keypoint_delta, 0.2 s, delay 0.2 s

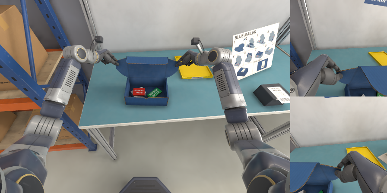R 177 448 576, -62 76 17, 26 1 96, 0, tips 14 41 124, 17 52 125, 7 44 67, -10 40 60, -21 40 54. L -157 447 586, 63 76 13, 20 -1 -98, 0, tips 15 -43 124, 17 -54 125, 7 -44 68, -10 -40 60, -21 -40 55. Base. Head 0 52. Camera 1535, 0 79 62, 100 0 0

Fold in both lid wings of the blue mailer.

R497501485504500522509499520t506533482i508467480m500501496r500501497l500501497 L503500484496500524491499522t505465481i507532480m500500496r500499497l500499497 B500500500
